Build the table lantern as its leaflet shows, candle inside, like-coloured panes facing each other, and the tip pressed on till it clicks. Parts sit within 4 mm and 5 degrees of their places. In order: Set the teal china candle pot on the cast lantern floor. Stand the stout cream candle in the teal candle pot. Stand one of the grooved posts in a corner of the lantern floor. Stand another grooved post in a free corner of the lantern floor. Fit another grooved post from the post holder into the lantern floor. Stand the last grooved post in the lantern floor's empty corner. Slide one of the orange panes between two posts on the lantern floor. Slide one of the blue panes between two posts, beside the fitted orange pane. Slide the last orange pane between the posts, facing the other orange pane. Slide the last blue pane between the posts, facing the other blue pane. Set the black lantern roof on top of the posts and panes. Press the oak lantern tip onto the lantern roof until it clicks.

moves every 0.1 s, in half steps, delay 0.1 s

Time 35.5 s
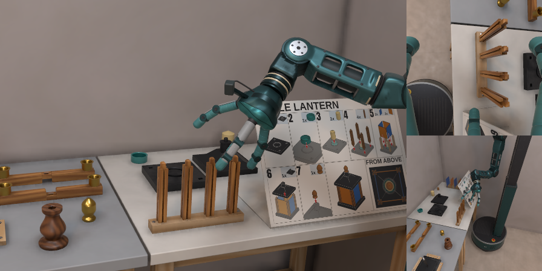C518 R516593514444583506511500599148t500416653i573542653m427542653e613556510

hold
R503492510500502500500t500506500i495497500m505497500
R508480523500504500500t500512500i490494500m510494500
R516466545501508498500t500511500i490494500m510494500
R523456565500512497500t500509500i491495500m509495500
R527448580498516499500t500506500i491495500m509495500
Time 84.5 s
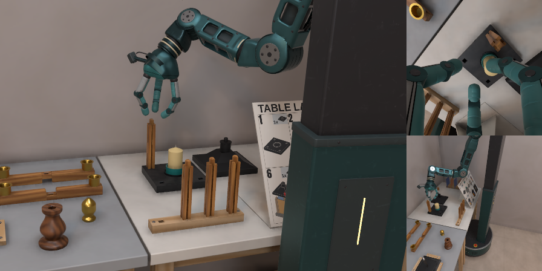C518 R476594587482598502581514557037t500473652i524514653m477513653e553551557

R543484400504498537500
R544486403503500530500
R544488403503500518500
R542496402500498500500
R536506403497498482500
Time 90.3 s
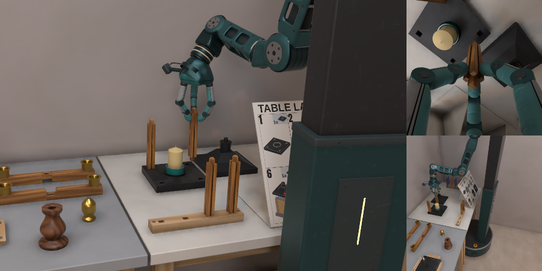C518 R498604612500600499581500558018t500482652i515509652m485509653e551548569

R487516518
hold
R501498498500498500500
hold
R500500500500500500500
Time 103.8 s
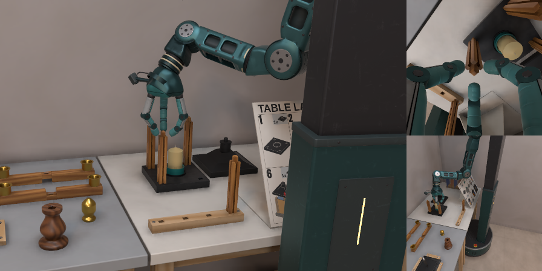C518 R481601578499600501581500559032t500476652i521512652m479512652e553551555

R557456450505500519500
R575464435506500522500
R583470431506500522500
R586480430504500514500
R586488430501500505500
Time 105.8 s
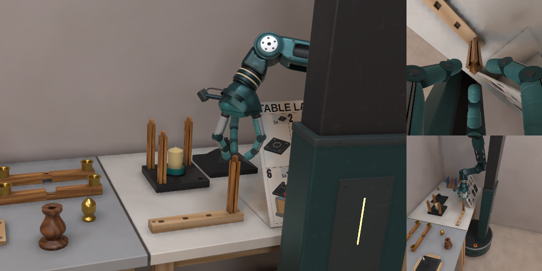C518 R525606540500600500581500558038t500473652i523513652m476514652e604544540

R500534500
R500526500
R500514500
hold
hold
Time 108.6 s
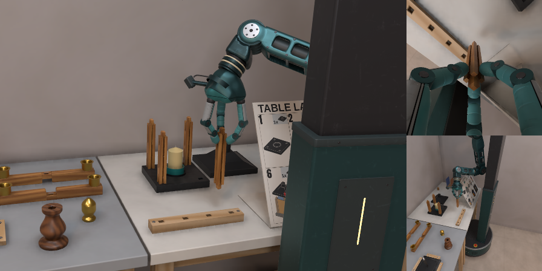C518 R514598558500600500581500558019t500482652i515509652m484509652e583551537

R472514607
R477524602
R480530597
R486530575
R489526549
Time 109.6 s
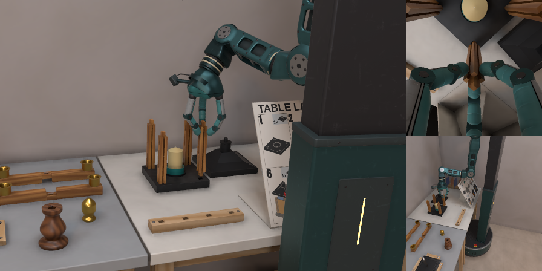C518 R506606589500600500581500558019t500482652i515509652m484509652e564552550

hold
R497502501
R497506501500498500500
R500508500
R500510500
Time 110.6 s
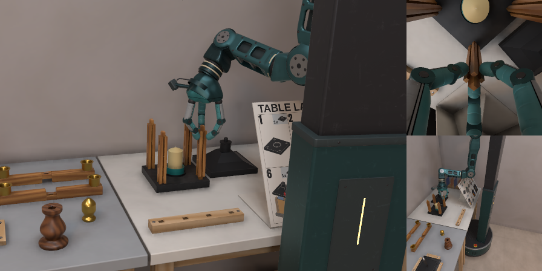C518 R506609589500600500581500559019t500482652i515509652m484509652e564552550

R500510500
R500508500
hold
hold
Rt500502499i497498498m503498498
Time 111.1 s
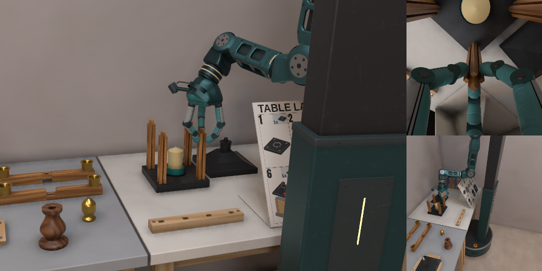C518 R506611589500600500581500559021t500481652i516509653m483510652e564552550

Rt500501500i499500500m501500500
Rt500499500i501501500m499500500
Rt500498500i501501500m499501500
Rt500497500i502501500m498501500
Rt500497500i503502500m498501500
Rm497502500
Rt500498500i503502500m498501500
hold
Rt500498500
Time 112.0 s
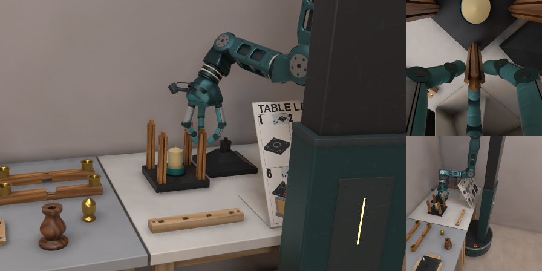C518 R506611589500600500581500559030t500477652i520512653m480512652e564552550

hold
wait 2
R500478500
R502454501
R507440504502500501500
R518438508505502503500t500502500i497499500m502499500
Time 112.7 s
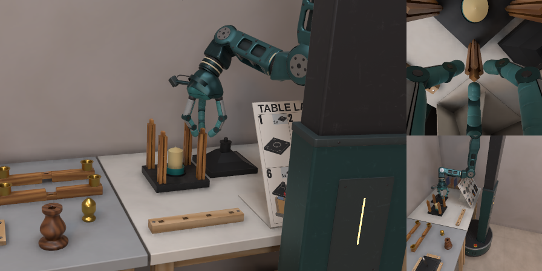C518 R506603589500600501581500559030t500476652i520512653m480512652e564552550

R547450523514506508500t500501500i497498499m502499499
R576464540521508515500t500504498i493496497m507496497
R596478550527508518500t500500501i499500500m500500501
R601488553531510518500t500502499i497498499m503498499
R601498553532510517500t500503499i496498498m504498498
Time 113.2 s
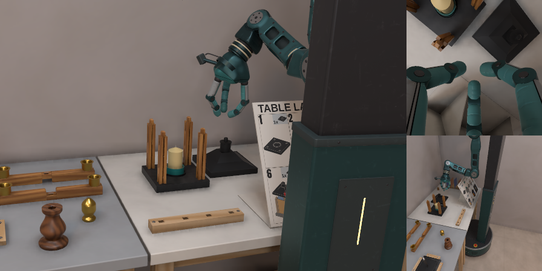C518 R525594600487597520584501554023t500478652i516509651m483510652e571552538

R600502555531512514500t500499500i501501500m499500500
R600506555530514508500t500501500i498499500m502499500
R602508551528518503500t500503499i497498499m503498499
R605512546525524494500t500504499
R607514540518530485500t500497501i503502501m497502501
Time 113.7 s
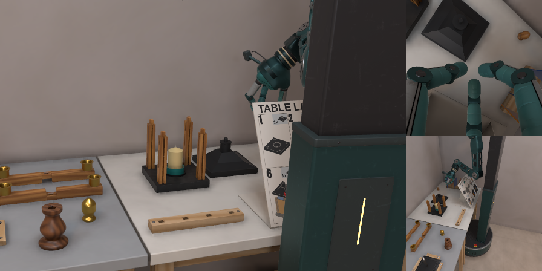C518 R552595614485588546591495540014t500482650i512507650m488507650e565551530

R607514531509534477500t500497502i506503503m495503503
R608516526502538473500t500498502
R608518522495542469500
R609518520489544468500
R612518520484544468500
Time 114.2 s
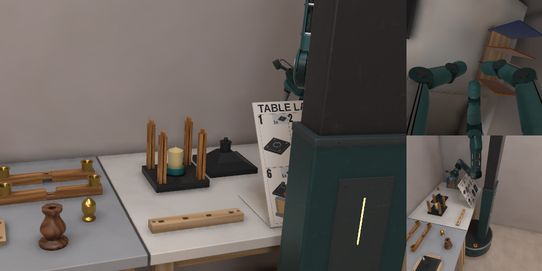C518 R581599621521587545596473508023t500480653i517510653m483510653e564552535

R610520518483542469500
R608520517482540471500
R604522517481538473500
R582520514484528479500
R557518510489518487500
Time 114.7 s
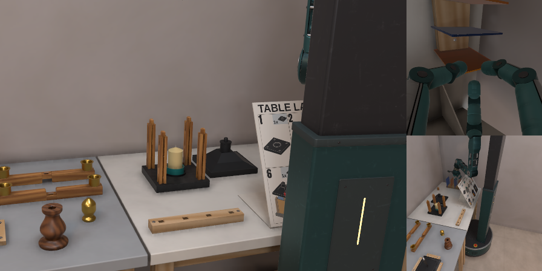C518 R608604625552583520585450484023t500480653i517510653m483510653e569553549

R529512506495510492500
hold
hold
hold
hold
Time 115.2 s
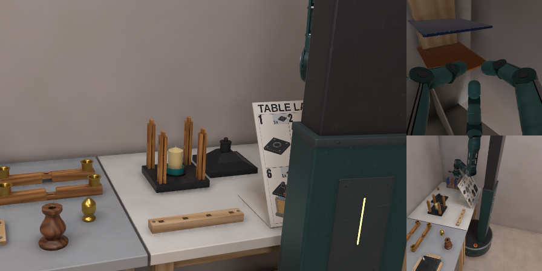C518 R612606625556582516583447481023t500480653i517510653m483510653e570552552

R503510495
R506522490
R505528491
R502530497
R500528500
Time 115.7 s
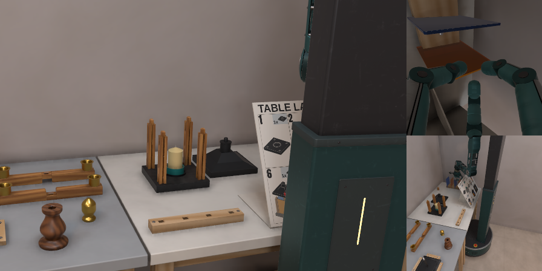C518 R613611624556582516583447481023t500480653i517510653m483510653e570552551

R500524500
R499520502
R500518500
R500510500
hold
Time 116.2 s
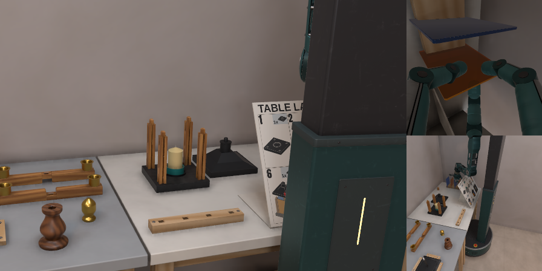C518 R613616624556582516583447481023t500480653i517510653m483510653e570552551

hold
Rt500503500i497498500m503498500
Rt500505500i495497500m505497500
Rt500505500
Rt500505500i495497500m505497500
Rt500505500i495497500m505497500
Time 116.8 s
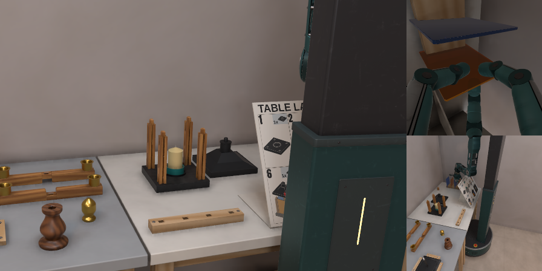C518 R613616624556582516583447481012t500485653i512507653m488507653e570552551

Rt500505500i495497500m505497500
Rt500505500i495497500m505497500
Rt500506499i495497499m501499499
Rt500507499i499499499
Rt500504498i495497497m507496496
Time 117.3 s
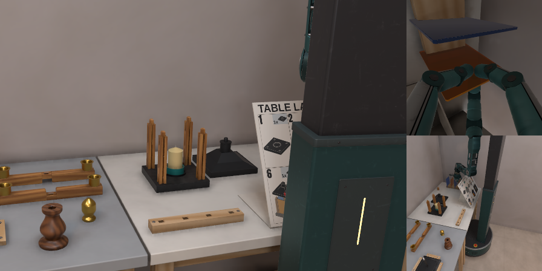C518 R613616624556582516583447481003t500491653i507504653m489506654e570552551

Rt500506496i492495495m512493494
Rt500508494i488493492m516491491
hold
hold
Rt500508496
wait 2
R500482500
R498462499
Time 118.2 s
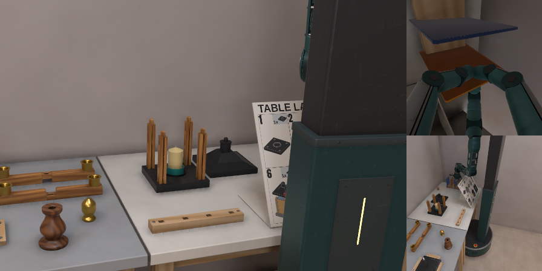C518 R613615624556582516583447481001t500492652i506503652m490506653e570552551

R489444498
R475436495
R446444489499500502500
R416458481
R399470475
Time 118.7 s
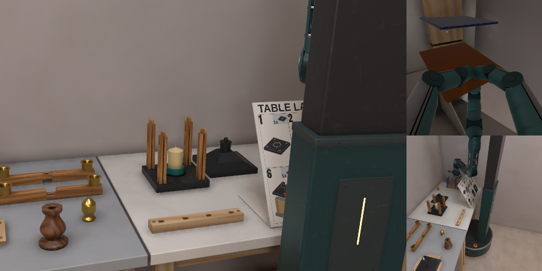C518 R602601622555582516583448482001t500492652i506503652m490506653e568553546

R394476475
R392478474
R392478474500500500500
R394478475
R394476475
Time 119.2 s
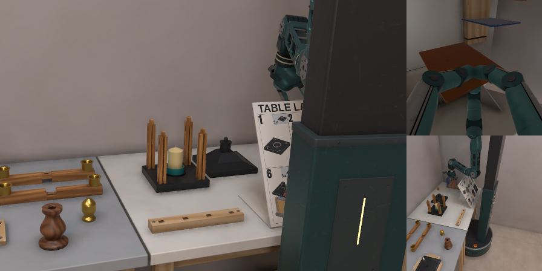C518 R574594614556582516583447482001t500492652i506503652m490506653e569552539

R393474476
R392474478
R393472481
R392470483
R391468484
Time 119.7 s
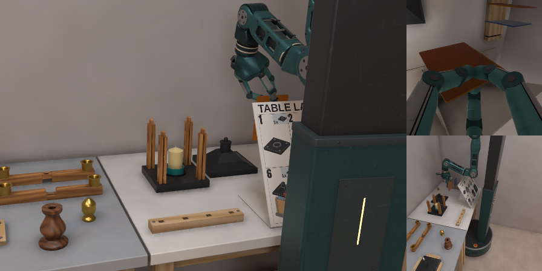C518 R546587608556582516583447482001t500492652i506503652m490506653e567553547

R392468487
R392470490
R391470491
R391468496
R391470500
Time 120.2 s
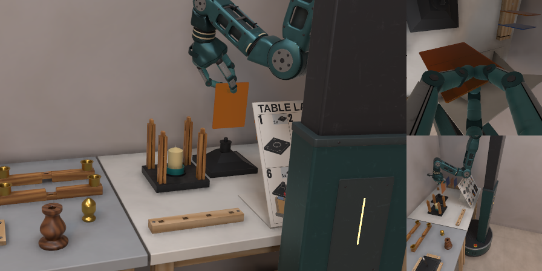C518 R517579605556582516583447482001t500492652i506503652m490506653e549550559

R392472506
R393476509
R393480516
R399488522
R421498520
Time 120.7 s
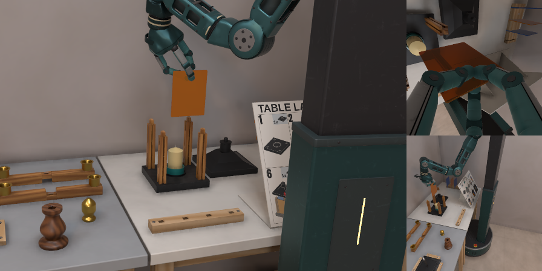C518 R489573608556581515583447481001t500492652i506503652m490506653e527539567

R449506516
R476506509
hold
R502500501
hold
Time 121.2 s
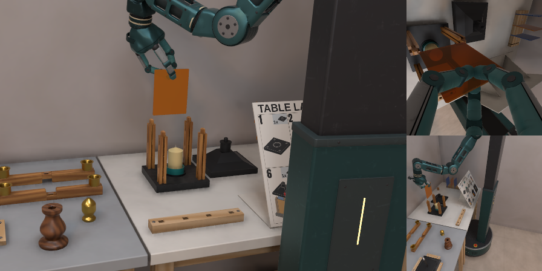C518 R482574610555582516583447482001t500492652i506503652m490506653e522535569

hold
hold
R500502500498502499500
R499506502495504497500
R499508502493504496500
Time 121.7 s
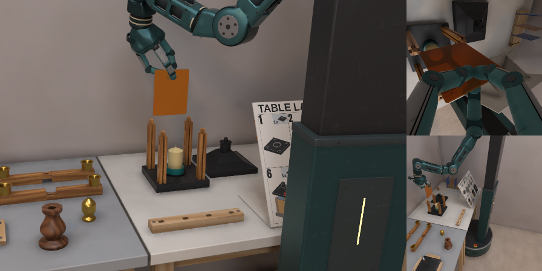C518 R482575610556582514582446481001t500492652i506503652m490506653e521535570

R499510502
R499510502498502499500
R500510500
R500510500
R500510500
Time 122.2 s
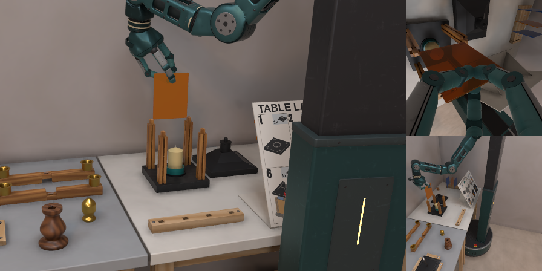C518 R482578610558581511581445481001t500492652i506503652m490506653e520534571

R500510500
R500510500
R500510500
R500510500
R502510501
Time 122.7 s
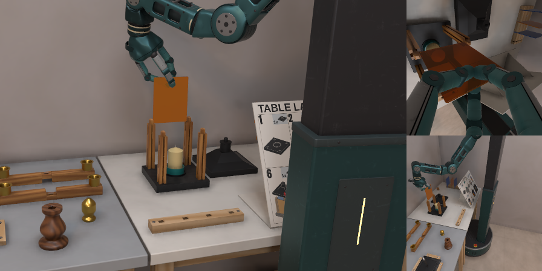C518 R482580611558581511581445481001t500492652i506503652m490506653e521534571

R503510499
R501508498
hold
hold
hold
R500518500
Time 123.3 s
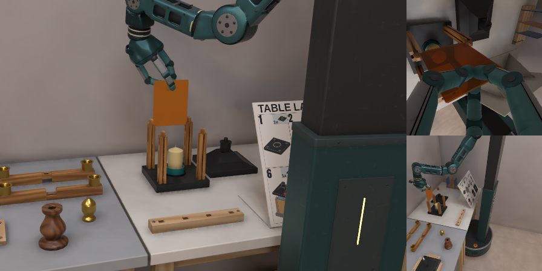C518 R482582610558581511581445481001t500492652i506503652m490506653e521534570

R500540500
R502554501
R500558500
R500560500500500500500
R500560500
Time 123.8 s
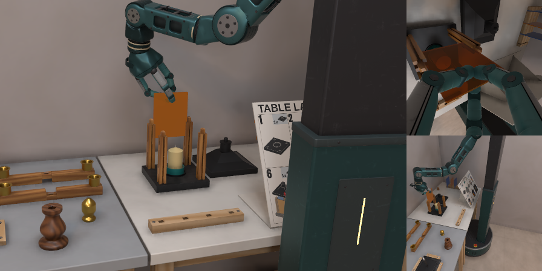C518 R482594610558581511581444481001t500492652i506503652m490506653e521534570

R499558502
R500558500
R500552500
R500544500
R500530500
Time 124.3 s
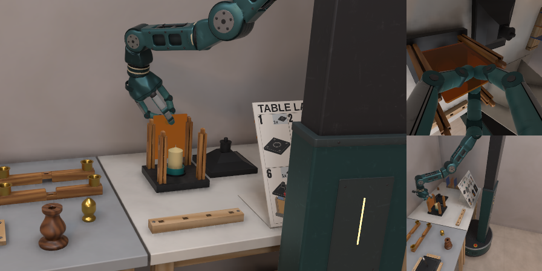C518 R482609610558580511581444481001t500492652i506503652m490506653e518531572

R498520499
R500510500
hold
hold
Ri490494494m514492492
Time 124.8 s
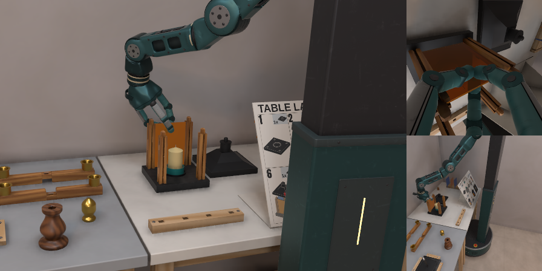C518 R482612610558581511581445481001t500492652i506503652m490506653e517530573

Rt500504497i494496496m510494494
Rt500497499i502501499m502499497
Rt500493500i507504500m496502499
Rt500493501i508505501m496502499
Rt500493502i508505502m496502500
Rt500498501i504502501m498501500
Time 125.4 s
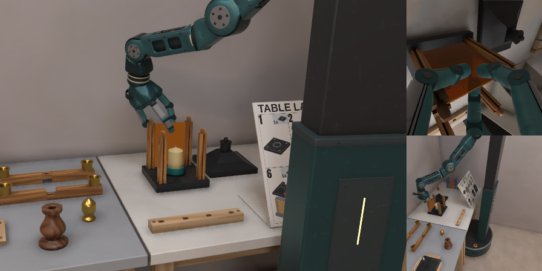C518 R482613611558581511581445481014t500484652i513508652m487508652e517530573

Ri501500500
hold
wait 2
R500478500
R500456500
R507444504501502503500
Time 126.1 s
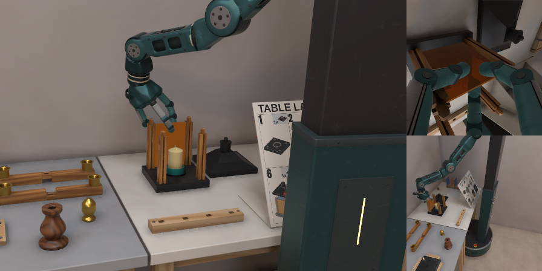C518 R482610611558581511581445481016t500484653i514508652m486508652e519533572

R520440509502504508500t500497499i502501500m498501500
R545450522506506517500t500496499i503502500m496502500
R569462532508508526500t500496500
R590472540509508531500
R602478544513510533500
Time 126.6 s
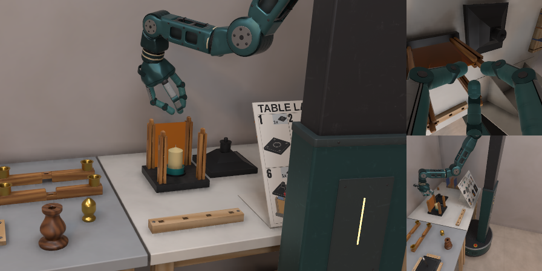C518 R492597616545589512588459475023t500480652i517510652m483510652e539545567

R606486544516512535500
R606490541517512533500
R608492538518514532500
R609494536520516533500
R609496532522516529500
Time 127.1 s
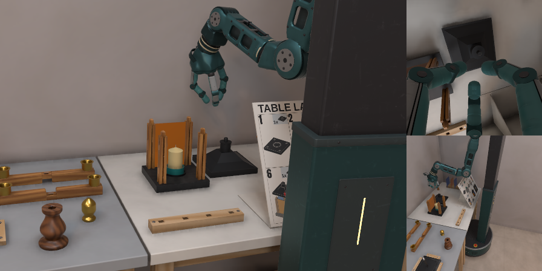C518 R518594627517596522592493462024t500479652i517510652m482510652e564552553

R608496529523518528500
R609498525523520523500
R610500523523522520500
R610502518523524516500
R610504514522526510500
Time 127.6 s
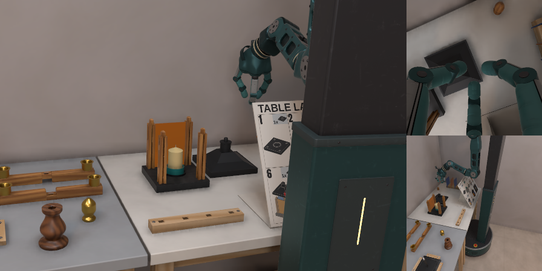C518 R547593635499592540582524448024t500479652i517510652m482510652e568552536

R609506509519530504500
R607508503516532500500
R608512499509536496500
R607514496503538490500
R605520495495540485500
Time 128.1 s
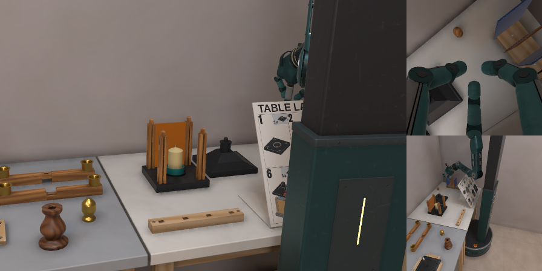C518 R576594637510585551564534431024t500479652i517510652m482510652e563551531

R604524494485540482500
R599530498479538481500
R596536503474536480500
R578538506476528486500
R553532508480518491500
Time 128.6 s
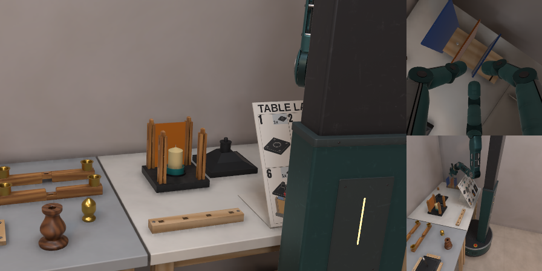C518 R603602636537588530541514410024t500479652i517510652m482510652e566553542

R529520506490510494500
R510508503
R500502500498500499500
hold
hold
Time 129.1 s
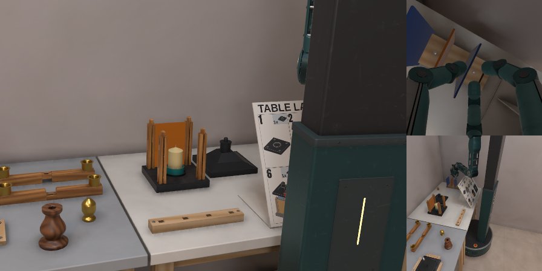C518 R608606636542588522536506407024t500479652i517510652m482510652e568553545

R498516503
R498530508
R499536506
R499534502
R498530499
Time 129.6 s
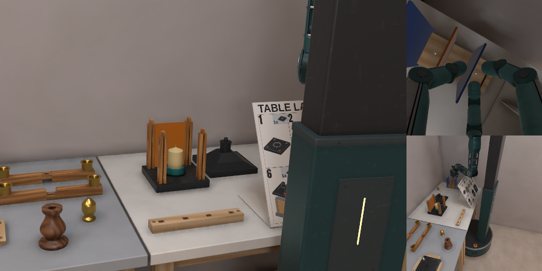C518 R608612637542588522536506407024t500479652i517510652m482510652e568553547

R498524499
R500514500
hold
hold
Rt500503500i498499500m502499500
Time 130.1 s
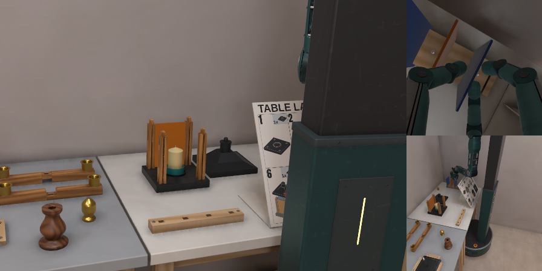C518 R608616637542588522536506407024t500479652i517510652m482510652e568553547

Rt500505500i496498500m504498500
Rt500505500i496498500
Rt500505500i496497500m504498500
Rt500505500i496497500m504498500
Rt500505500i496497500m504498500
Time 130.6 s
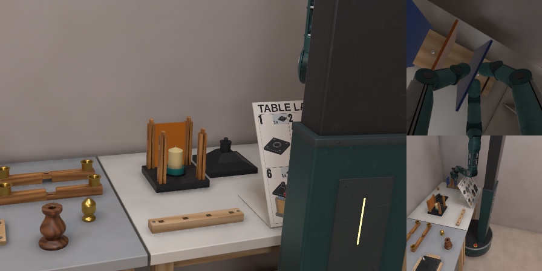C518 R608616637542588522536506407012t500487653i512507653m487508652e568553547

Rt500505500i495497500m504498500
Rt500501500i495497500m504498500
Ri499500500m505497500
Rt500500499i500500499m505497499
Rm506497499
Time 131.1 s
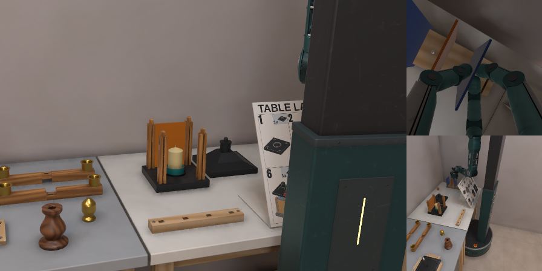C518 R608616637542588522536506407006t500487653i509505653m491505653e568553547

Rt500504498i496497498m504498498
Rt500508497i491495496m507496495
Rt500511495i488493494m511494493
Ri489494494m511493493
Rt500510495
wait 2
R500482500
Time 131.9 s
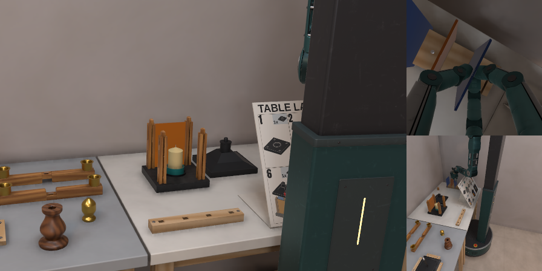C518 R608616637542588522536506407001t500489653i506504652m493504652e568553547

R498464499
R495458497
R487460495500498500500
R468454488501496498500
R447446480500494500500
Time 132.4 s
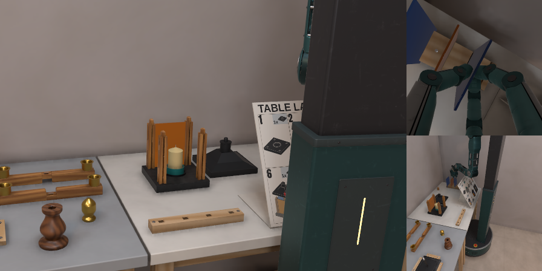C518 R605606636542588523537506407001t500489653i506504652m493504652e567553544

R429442474498492499500
R419440473498490499500
R413442474500488500500
R411444478500486500500m509494494
R408448478500482500500
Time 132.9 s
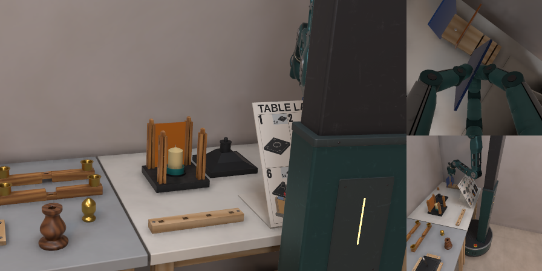C518 R584590629540588527546506412001t500489653i506504652m493504652e568552533

R406452479499478502500
R405456481499474502500
R402458481499470502500
R400462480500468500500
R399466482500466500500m509494494
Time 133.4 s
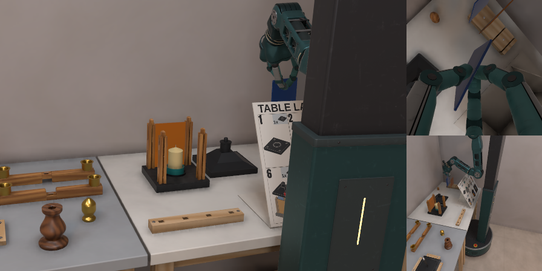C518 R558578624533588536566506425001t500489653i506504652m493504652e573551532

R399468482499462502500t500511495m508494495
R397470481499460502500m508494495
R396474480499458502500m508494495
R395478477499456502500m508493494
R396482476499454502500m508493494
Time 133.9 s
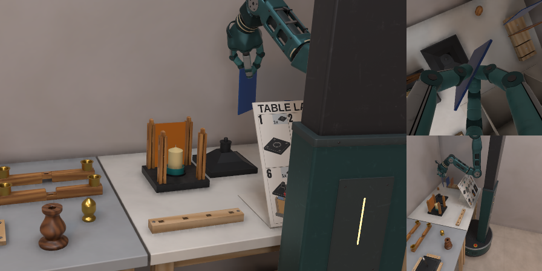C518 R531571618518588545588506453001t500489653i506504652m493504652e574552539

R398484472499452502500m508493494
R398488468499452502500m508493495
R399490466499452502500m508493495
R401494463499452502500m508493495
R402496458499454502500m508493495
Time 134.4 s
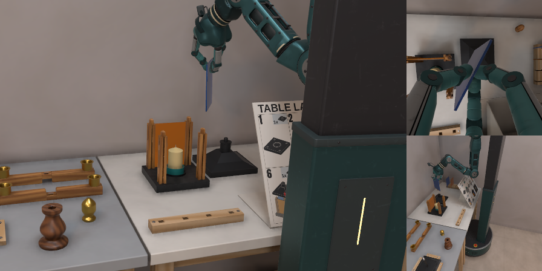C518 R504568609498588548600506494001t500489653i506504652m493504652e568553546

R405500453499456502500m508493495
R408504448498456499500m508493495
R413514444498460499500t499511494m508493495
R421520444499466502500m508493495
R446528459499478502500m508493495
